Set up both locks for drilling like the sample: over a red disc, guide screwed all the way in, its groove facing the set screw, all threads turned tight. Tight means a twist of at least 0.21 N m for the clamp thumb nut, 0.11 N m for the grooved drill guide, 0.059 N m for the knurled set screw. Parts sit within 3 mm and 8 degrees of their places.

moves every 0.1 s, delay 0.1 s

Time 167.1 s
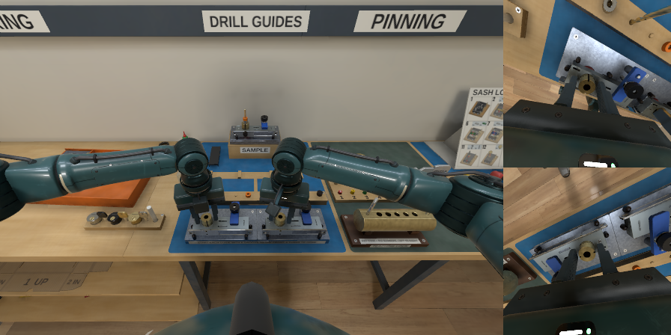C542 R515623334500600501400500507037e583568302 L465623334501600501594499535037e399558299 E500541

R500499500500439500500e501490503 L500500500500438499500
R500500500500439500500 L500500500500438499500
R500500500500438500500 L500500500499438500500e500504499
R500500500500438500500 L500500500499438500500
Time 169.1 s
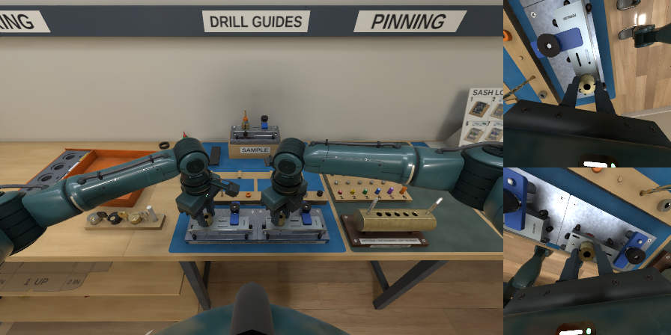C542 R515623334499600501586500552028e584555305 L465623334500600501445501416028e401571296 E500541

R500500500500562500500 L500500501500562500500
R500500500500562500500e500504499 L500500501500562501500e499488504
R501500501500562500500 L500500501501562501500
R501500500500561500500 L500500501501562501500
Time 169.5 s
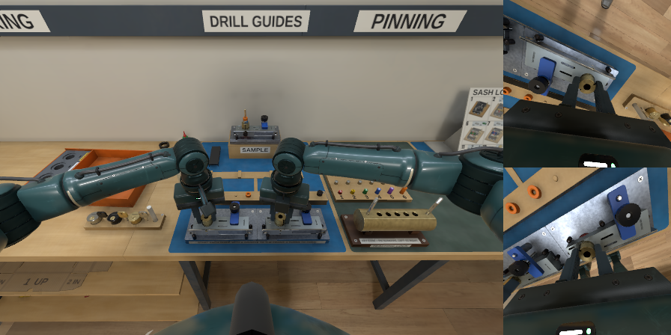C542 R515623334500600501594500466028e584558305 L465623334501600501401501490028e400567297 E500541

R501500500500561500500 L500500501501562501500
R501500500500561500500e501504499 L500500501500562501500
R501500500500562500500 L500500501500562501500e499490503
R501500500500562500500 L500500501501562501500
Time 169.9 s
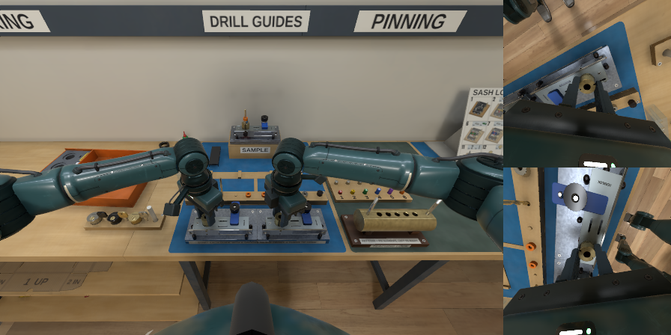C542 R515623334500600501534501406028e584560304 L465623334501600501430500571028e399564297 E500541

R501500500500562500500 L500500501501562500500
R501500500500561500500 L500500501501561500500
R501500500500561500500 L501500500501561501500e500493502
R501500500500561500500 L501500500501562501500
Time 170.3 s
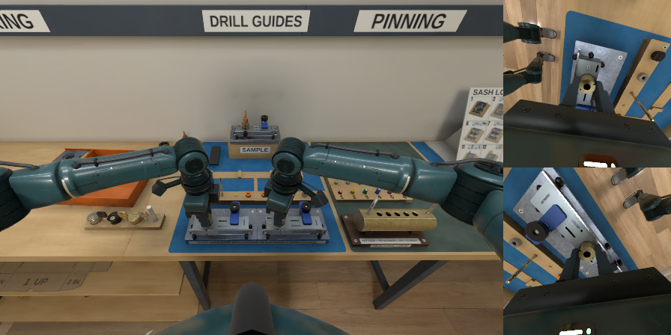C542 R515623334500600500448500414028e584563303 L465623334501600500511500599028e399561298 E500541

R501500500500561500500e500506498 L501500500501562500500
R501500500500562500500 L500501500501562500500
R501500500500562500500 L500501500501562500500e500492502
R500500500500561500500 L500501500500562500500
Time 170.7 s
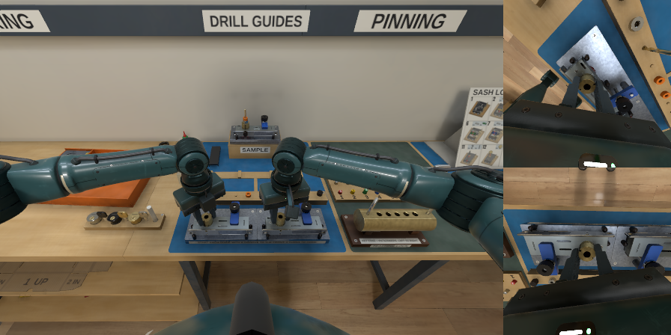C542 R515623334500600500401500486028e584567302 L465623334500600501584499554028e399558299 E500541

R500500500500561500500e499508497 L500501500500561500500
R500500500500562500500 L500501500500562500500
R500500500500562500500 L500501500500562501500
R500500500500558500500 L500501500500558501500
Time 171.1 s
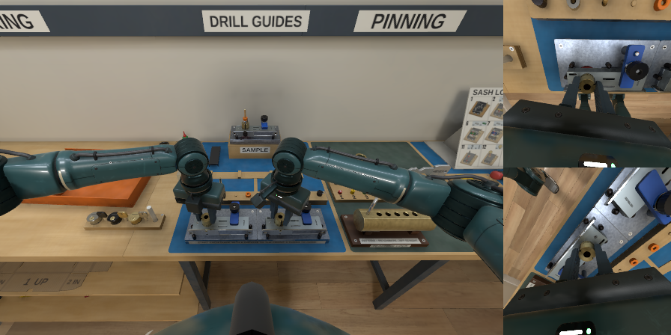C542 R515623334500600500426499567028e583571301 L465623334501600501595500469028e399556300 E500541

R500500500500537500500e499504499 L500500500500537500500
L500500500500515500500
R500500500500502500500
hold
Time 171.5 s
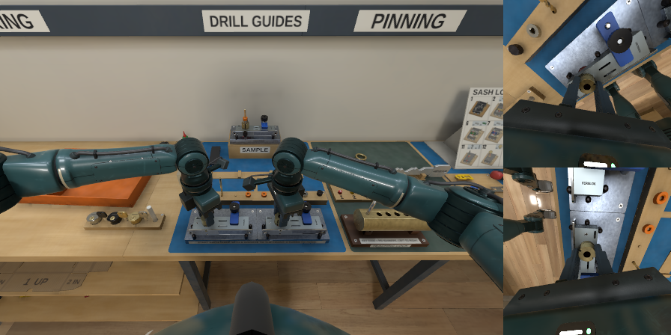C542 R515623334499600500472499596028e583573300 L465623334500600501564500424028e399555300 E500541

R500500500500496500510
R500500500500476500509
R500500500500454500500
R500500500500442500500
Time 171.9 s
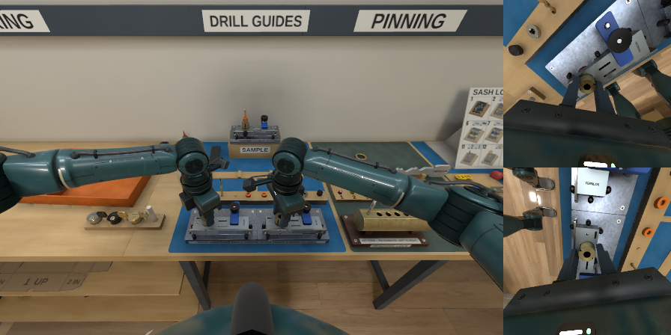C542 R515623334499600501460499592037e583572300 L465623334500600501564500423028e399555300 E500541

R500500500500439500500
R500500500500439500500e502488504
R500500500500439500500
R500499500500440500500
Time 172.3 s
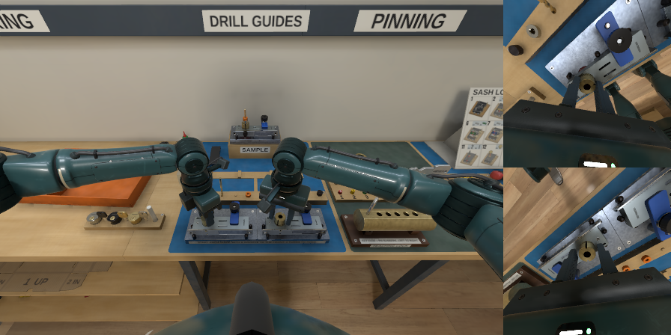C542 R515623334500600500405499530037e583569302 L465623334500600501564500423028e399555300 E500541

R500500500500440500500
R500500500500440500500e501490503
R500500500500439500500
R500499500500439500500
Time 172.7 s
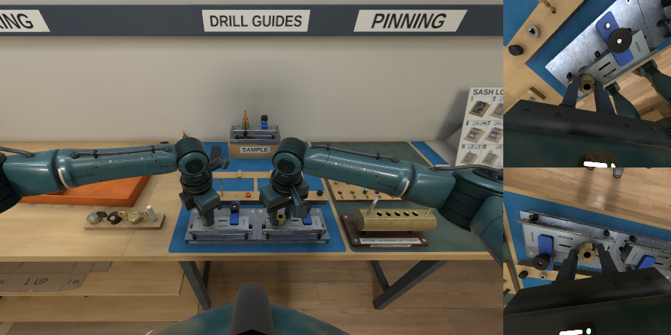C542 R515623334500600500415500447037e584565303 L465623334500600501564500423028e399555300 E500541

R500500500500439500500
R500500500500439500500
R500500500500439500500e500491502
R500500500500440500500
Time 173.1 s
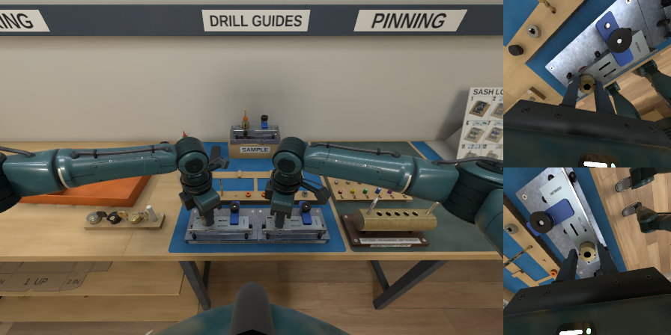C542 R515622334500600500487500401037e584562304 L465623334500600501564500423028e399555300 E500541

R500500500500440500500
R500501500500439500500
R500500500500439500500e500492502
R500499500500440500500
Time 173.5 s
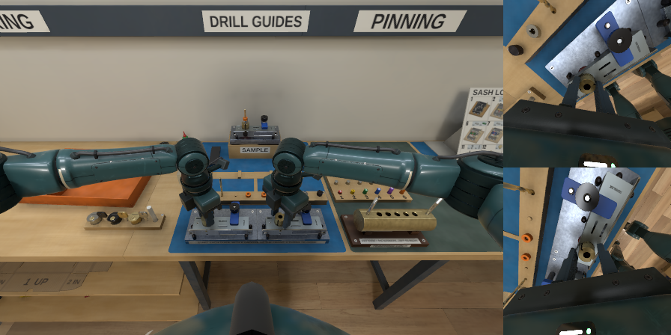C542 R516623334500600500568500426037e584559304 L465623334500600501564500423028e399555300 E500541

R499499500500440500500
R500500500500440500500
R500501500500440500500e501492501
R500500500500439500500
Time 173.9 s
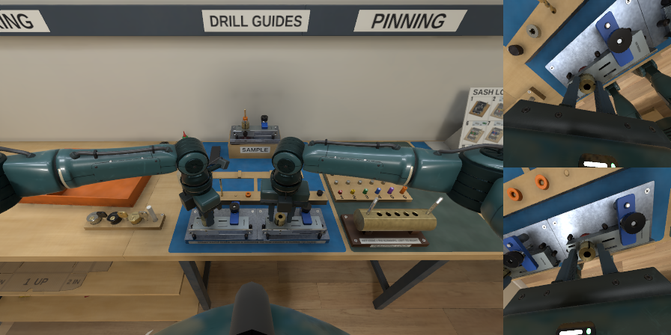C542 R515623334500600500600500504037e584557305 L465623334500600501564500423028e399555300 E500541

R500500500500447500481
R500500500500488500500
R500500500500532500500
R500500500500555500500
